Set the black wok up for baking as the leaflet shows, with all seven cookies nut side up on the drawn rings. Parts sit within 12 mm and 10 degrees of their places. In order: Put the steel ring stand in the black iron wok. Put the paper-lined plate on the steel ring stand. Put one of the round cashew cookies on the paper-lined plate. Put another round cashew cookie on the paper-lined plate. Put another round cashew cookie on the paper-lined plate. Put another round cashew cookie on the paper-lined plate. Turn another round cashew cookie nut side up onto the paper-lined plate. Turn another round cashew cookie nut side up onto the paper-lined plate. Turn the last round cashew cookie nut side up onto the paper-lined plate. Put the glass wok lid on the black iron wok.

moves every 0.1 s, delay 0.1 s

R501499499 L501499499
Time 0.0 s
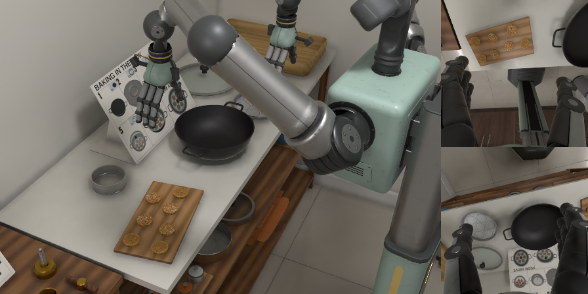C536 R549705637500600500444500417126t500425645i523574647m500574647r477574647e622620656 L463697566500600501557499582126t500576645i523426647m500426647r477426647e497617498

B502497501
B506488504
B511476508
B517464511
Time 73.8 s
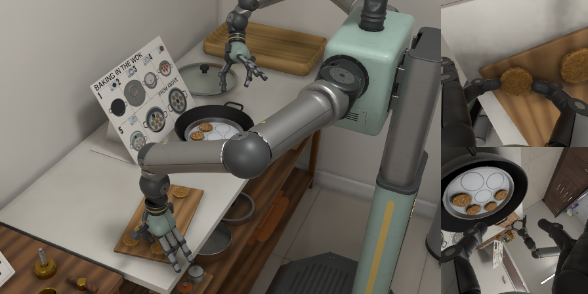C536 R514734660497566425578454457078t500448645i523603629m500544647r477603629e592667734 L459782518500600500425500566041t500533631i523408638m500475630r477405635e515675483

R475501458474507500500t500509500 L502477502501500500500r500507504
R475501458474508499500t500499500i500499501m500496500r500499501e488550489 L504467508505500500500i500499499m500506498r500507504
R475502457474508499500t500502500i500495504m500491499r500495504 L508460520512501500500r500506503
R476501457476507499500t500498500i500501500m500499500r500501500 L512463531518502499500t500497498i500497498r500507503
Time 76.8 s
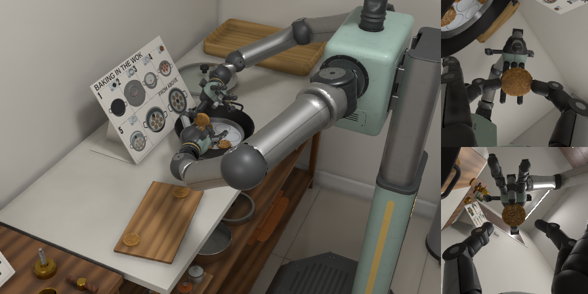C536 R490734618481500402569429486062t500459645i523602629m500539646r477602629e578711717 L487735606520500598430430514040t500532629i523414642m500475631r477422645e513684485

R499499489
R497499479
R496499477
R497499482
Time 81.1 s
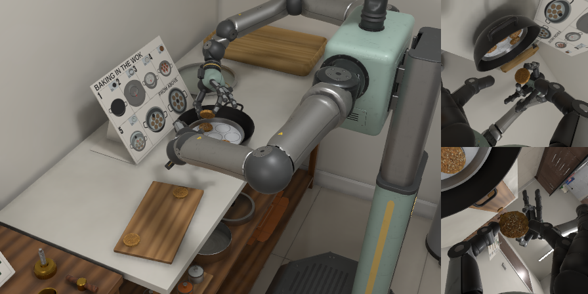C536 R492738624494552415575446462042t500469645i523591638m500528647r477591638e567680718 L482740591512549586431442543057t500538635i523398629m500464636r477398629e525678475

R506504516529492500500 L495508492471497502500
R506505516530492500500 L495509492470496502500
R506506515530492501500 L495510493470496502500
R506509515530492501500e481461457 L494512493470497502500e459480541
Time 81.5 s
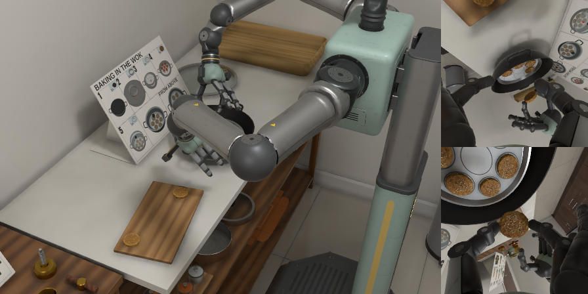C536 R494741632502583444580465451042t500469645i523591638m500528647r477591638e559660708 L479745586506581559429462560057t500538635i523398629m500464636r477398629e516674482

R506514515528492501500e482470454 L493516493471497502500e459479547
R506523514527493501500 L492522491470496502500
R506531512524494501500 L493529490472496502500e465485555
R504531507515496501500 L493537489481498501500e476493543
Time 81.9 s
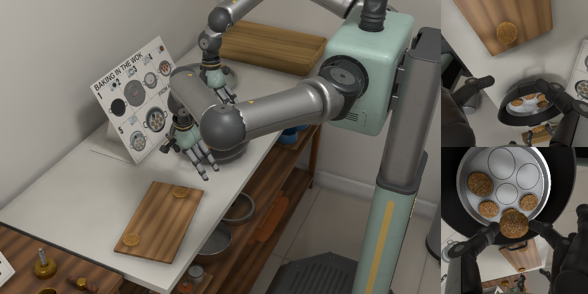C536 R496746638505598479586486451042t500469645i523591638m500528647r477591638e552647690 L476751582502597525427484567057t500538635i523398629m500464636r477398629e500666500

R503525502 L493541489489499501500e486504525
R502514500501500500500 L495535490e492512514
L497524494e497515503
L500512497
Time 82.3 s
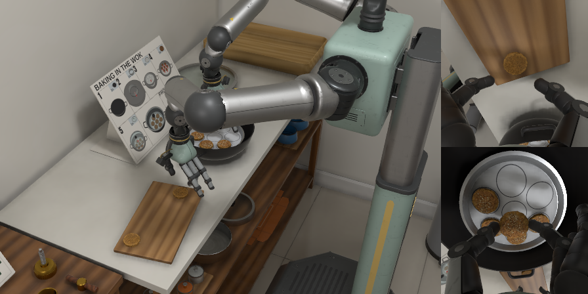C536 R497759641505600497588494453042t500469645i523591638m500528647r477591638e548651683 L471769576500600500425500566057t500538635i523398629m500464636r477398629e493667513

hold
hold
R502500501
hold
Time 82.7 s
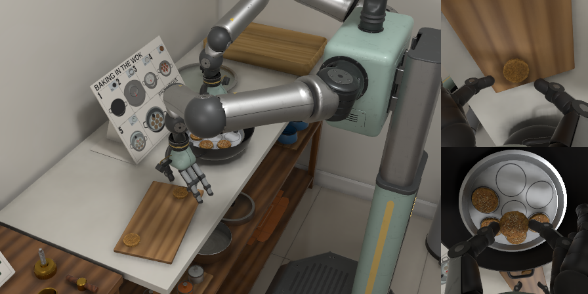C536 R497759641505600497588495453042t500469645i523591638m500528647r477591638e548651683 L471772575500600501425500566057t500538635i523398629m500464636r477398629e493669512

hold
R501507499 L501510501
R502516498 L502520502
R502519499 L502521501
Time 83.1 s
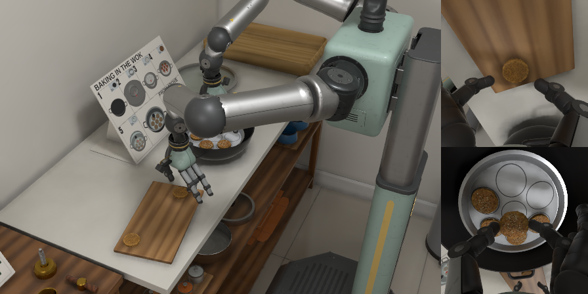C536 R497760641505600497588495453042t500469645i523591638m500528647r477591638e547652683 L471774575500600501425500566057t500538635i523398629m500464636r477398629e493670513

R502518499 L501515501
R501514500 L501507501
R502510500 L502502500
R502505500
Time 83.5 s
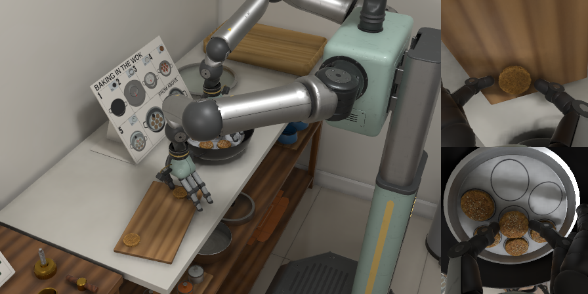C536 R497768640505600497588494453042t500469645i523591638m500528647r477591638e546657682 L471781576500600501425500566057t500538635i523398629m500464636r477398629e492673514

hold
hold
L502500500499500499500
hold
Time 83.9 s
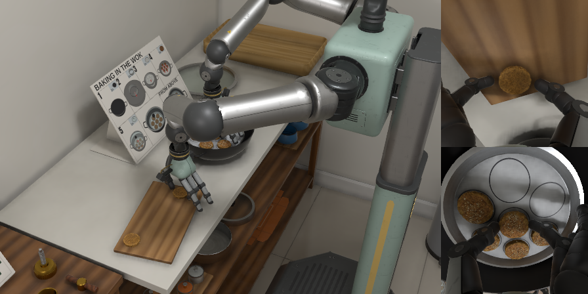C536 R497770640505600497588495453042t500469645i523591638m500528647r477591638e545658682 L471781576500600501425499566057t500538635i523398629m500464636r477398629e492673514

hold
Rt500503500m500495499 Lt500499499m500502497
Rt500501500m500498500 L502501500t500496494m500505494
Rt500499500m500501500 Lt500492495m500508495
L501501500t500490496m500510497
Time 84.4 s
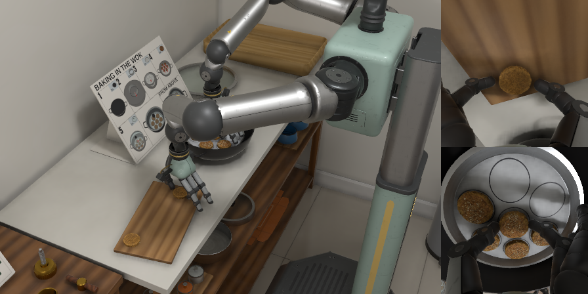C536 R497770640505600497588495453042t500468645i523591638m500529647r477591638e545658682 L471782576500600500425500566053t500537633i523398629m500466634r477398629e492674515

Rt500499500m500501500 L501500500t500491498m500510499
Rt500498500m500501500 Lt500496501m500502500
Rt500496500m500503500 Lt500505504i500501501m500503498r500501501
Rt500497500i500501500r500501500 Lt500503503i500503503m500506497r500504504
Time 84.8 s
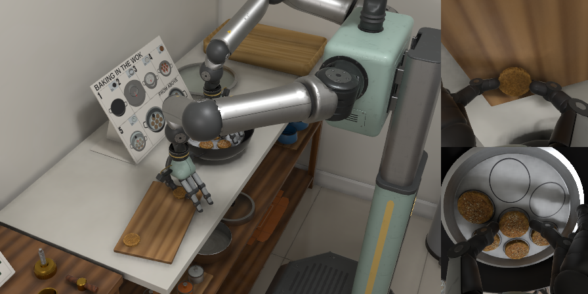C536 R497770640505600497588495453045t500467645i523591638m500530647r477591638e545658682 L471782576500600500425500566041t500530629i523398629m500472632r477398629e492674515

Rt500498500i500506496m500503500r500506496 Li500505504r500506505
R501497501i500508494r500508494 Lt500498498i500506505r500506505
R501487501i500508494r500508494 L501498500t500497497i500506505r500506505
R501474500499500500500i500507495r500507495 L501494501i500506505m500504500r500507505
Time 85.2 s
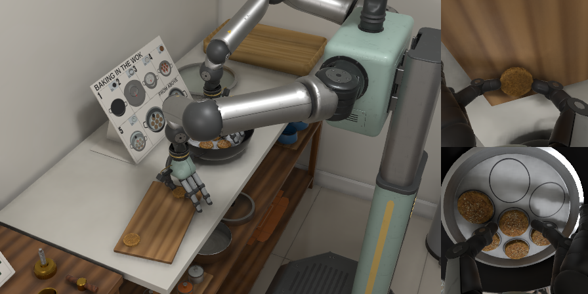C536 R497770640505600497588495453050t500465645i523595635m500533647r477595635e545658682 L471782576500600500425500566042t500533632i523402633m500474630r477403634e492674515

R501461498495501500500 L502482501501500500500t500497498i500507505
R500455497488503500500i500502498r500502498e514480522 L503471502504500500500i500507504r500503502
R499461495479506499500 L506462505512501500500i500506504r500503502
R499474493473507499500i500502498r500502498 L509459509520503499500i500505503r500503502
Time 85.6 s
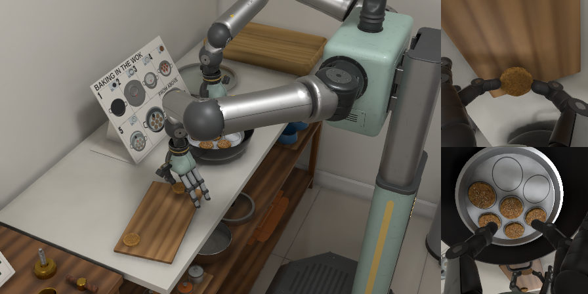C536 R496755639504599489587491452051t500465645i523601630m500533647r477601630e550650688 L471775576500600503425498566041t500533630i523410638m500474631r477410639e493671511

R498482492469508499500i500502498r500502498 L510463511526504498500
R497486491469508499500 L510471512528504497500
R497489491469509499500i500504497r500504497 L510476513530503497500
R498490491469509499500 L510479514531503498500
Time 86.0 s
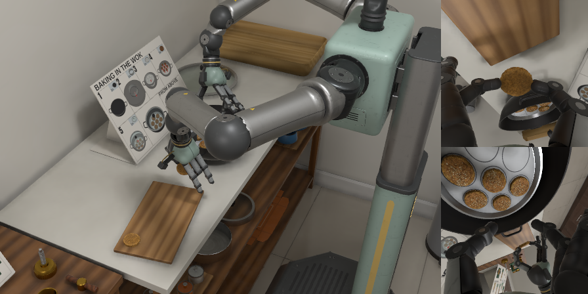C536 R495745635502585448581468451051t500465645i523600632m500533647r477600632e559659708 L475760581504593537428477566041t500532630i523414641m500474631r477412640e507672491

R498490492468508499500i500503497r500503497 L511479514531504498500
R498490491468508499500i500501499r500501499 L511479514531504498500
R498491491469509499500 L510480514531504498500
R498491490469509499500 L510480514531504498500
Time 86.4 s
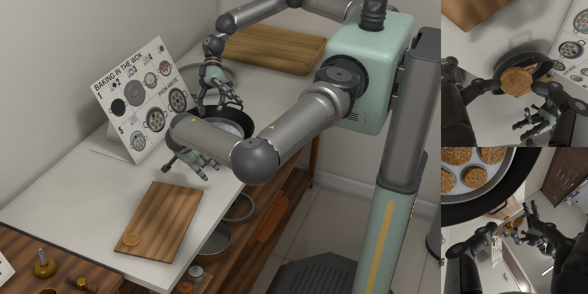C536 R493740630495554416575446461051t500465645i523603629m500533647r477603629e569679720 L479750588509568573430452553041t500532630i523414641m500474631r477412641e520677479

R497491487469508499500 L510480514530504498500
R497491483470508499500 L510481515530503498500
R497493479478506500500 L511482519530503498500
R497496478486504500500 L512483524529503498500
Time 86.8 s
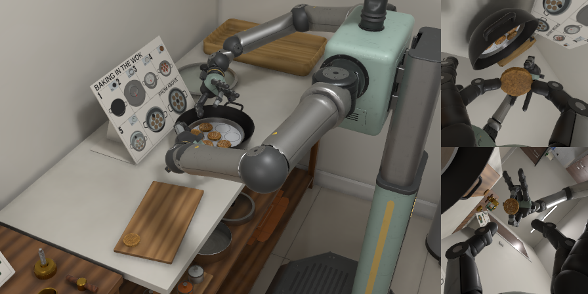C536 R491735625484513402570431480051t500465645i523603629m500533647r477603629e578703721 L483740594515530594431435532041t500532630i523414641m500474631r477412641e523680477

R498498485 L511489525520503498500e473512522
R500500495498501500500e498503497 L508495523510501499500
R502499500 L506497516
L504499506501500500500
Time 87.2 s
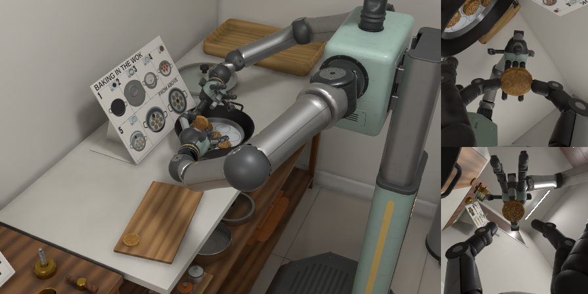C536 R489734618480500402569429486051t500465645i523603629m500533647r477603629e578711718 L487735604520501598431429515041t500532630i523414641m500474631r477412641e514684484

hold
hold
hold
hold
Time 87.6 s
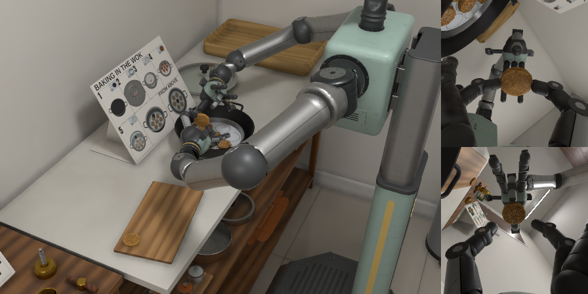C536 R490734618480500402569429486051t500465645i523603629m500533647r477603629e578710718 L487735605520500598431429514041t500532630i523414641m500474631r477412641e514684485

R499499488t500497500m500503500
R497499476t500495500m500506500
R496499474t500495500
R497500479
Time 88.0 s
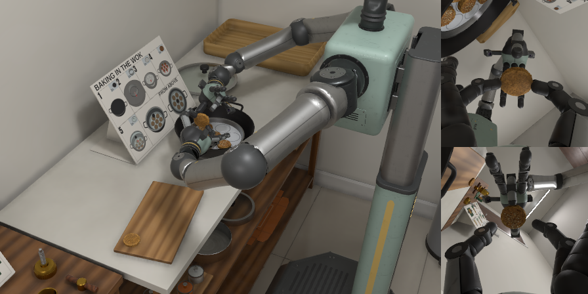C536 R489734613480500402569429486055t500463645i523603629m500536647r477603629e576711715 L487735606520500598431429514041t500532630i523414641m500474631r477412641e514684485

R499499489
hold
hold
R502499501
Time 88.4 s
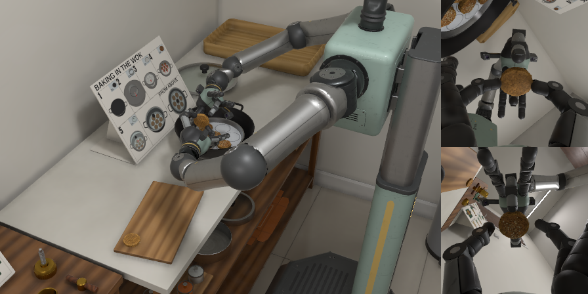C536 R487734608480500402569429486061t500460645i523603629m500539647r477603629e573713713 L487735605520500598431429514041t500532630i523414641m500474631r477412641e514684485

Rt500502500m500498500
Rt500505500m500495500
Rt500509500m500491500
Rt500511500m500489500
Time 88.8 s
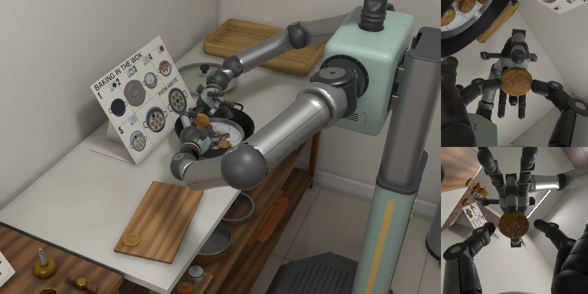C536 R487734608480500402569429486056t500462645i523603629m500536647r477603629e573713713 L487735605520500598431429514041t500532630i523414641m500474631r477412641e514684485

Rt500508500m500492500
Rt500504499i500497502m500494499r500497502 Lt500497498
Ri500495505r500495505
Rt500504499i500494505m500494498r500494505
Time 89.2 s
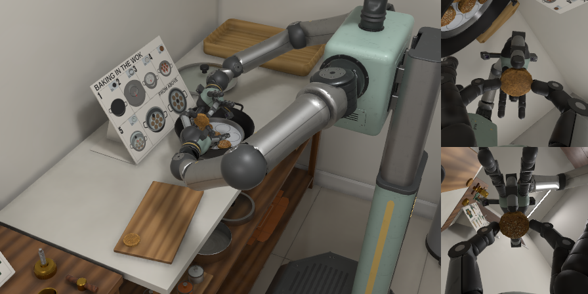C536 R487734608480500402569429486043t500469645i523601630m500529647r477601630e573713713 L487735605520500598431429514040t500532629i523414641m500474631r477412641e514684485

Rt500505499i500494505r500494505 Lt500495498m500506499
Ri500495504m500495499r500495504
Ri500495503r500495503
Li500502501m500507498r500501500
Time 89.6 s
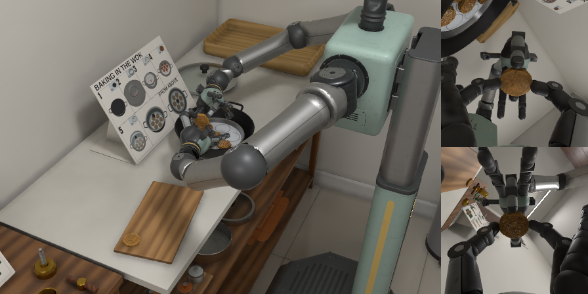C536 R487734608480500402569429486042t500469645i523595636m500528646r477595635e573713713 L487735605520500598431429514040t500532629i523414641m500474631r477412641e514684485

Ri500497502r500497502 Li500504502m500508498r500502501
Lt500496499m500506499
Lt500499500i500499500m500502500r500499500
Lt500501500i500497499m500499500
hold
Lt500501500i500499499m500499500
Lt500502500m500499500
Lt500504500m500496499
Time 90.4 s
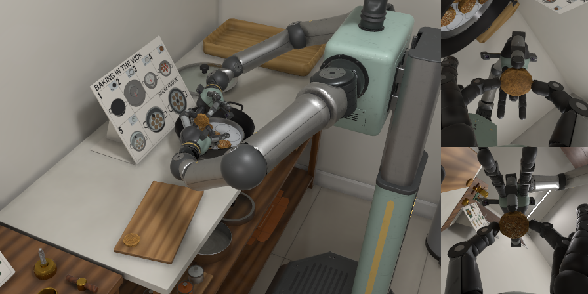C536 R487734608480500402569429486042t500469645i523591638m500529646r477591638e573713713 L487735605520500598431429514042t500533629i523415642m500473632r477412641e514684485

Lt500507505i500494496m500491502r500495496
Lt500506507i500489493m500490505r500493495
Lt500502505i500488492m500493505r500491494
Li500490493r500489492
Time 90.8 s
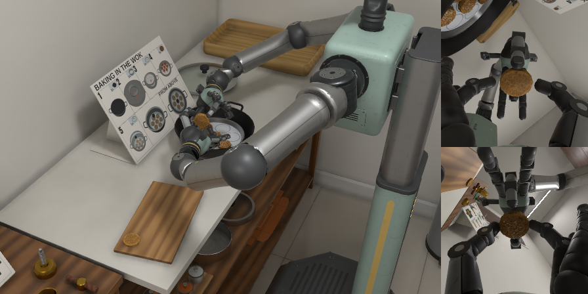C536 R487734608480500402569429486042t500469645i523591638m500529647r477591638e573713713 L487735605520500598431429514057t500539634i523408637m500465635r477408638e514684485

Lt500499501i500493494m500500501r500492493
R502499503 L501499498i500495496r500496496
R504500513502500500500 L499500487499500500500r500496496
R507500524506500499500 L495500475496499500500t500500499
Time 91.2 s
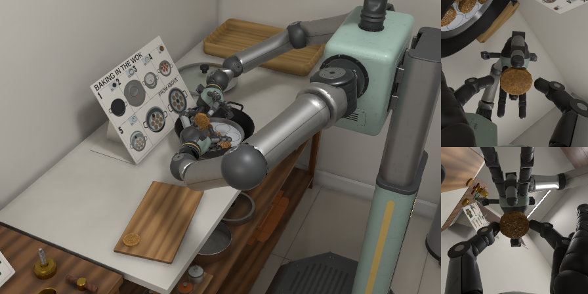C536 R488734609480500402569429486042t500469645i523591638m500529647r477591638e573713713 L487735604520500598431429514058t500538636i523398630m500463637r477402633e514684484

R510501530516499497500 L489502465488498501500r500496496
R512503531524498496500 L484505461479498502500
R512503530528499495500 L481506462473497502500
R511504528530499494500e493443510 L481507465469497502500
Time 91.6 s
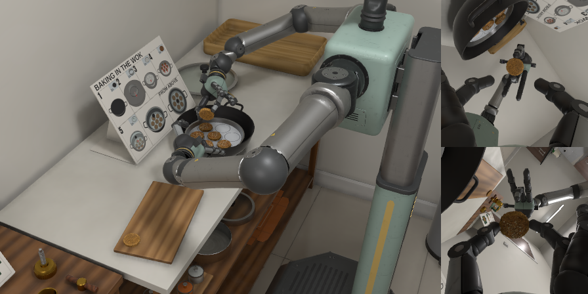C536 R491736621482527405566432468042t500469645i523591638m500529647r477591638e576701721 L481737589516522596431433527057t500538635i523398630m500463637r477403634e524680476

R510504526530498494500 L482508468468497502500
R510505526529498494500 L481509469468497502500r500496497
R511505525529498494500 L480509470468497502500i500500499
R511504525529499494500 L480508471469497502500
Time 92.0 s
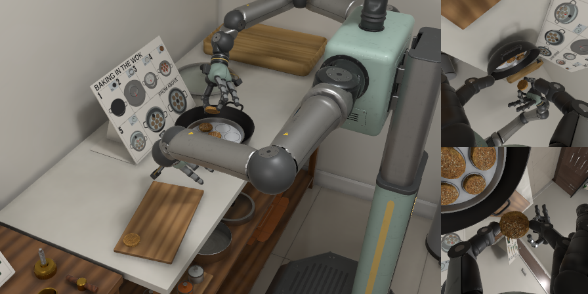C536 R496739633488566426561446442042t500469645i523591638m500529647r477591638e573678723 L472742574510562577430449550057t500538635i523398630m500463637r477402633e528678474

R511505524529499494500 L481507471469497503500i500499499r500496496
R511506525530498494500 L480508470468496503500i500496496
R510508524530498494500 L479511469468496502500i500496496r500496497e467485527
R510512523529499494500e475470463 L477514468468496502500
